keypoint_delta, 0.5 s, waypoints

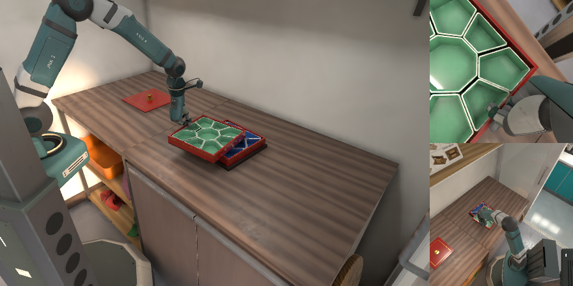R -104 550 974, 34 80 50, -44 60 -66, 0, tips 36 60 114, 19 42 120, 6 40 64. Base. Camera 640, 1 56 83, 100 -1 0

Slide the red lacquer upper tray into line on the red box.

R522506489498501500498501500t487509497i502510504m500500500 B500500500
